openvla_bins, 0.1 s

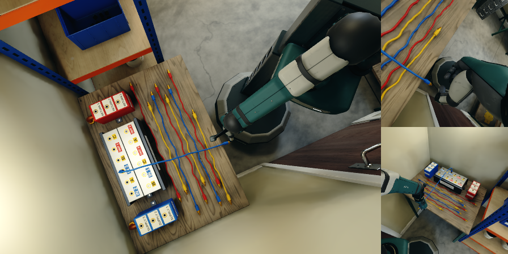R 162 32 948, 25 62 74, -16 -73 67, 12, tips 17 28 106, 17 66 108, 6 44 74. Base. Camera 1032, -1 -12 -99

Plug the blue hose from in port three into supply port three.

130 131 140 131 130 126 31 128 128 128 128 128 128 128 128 128 128 128 128
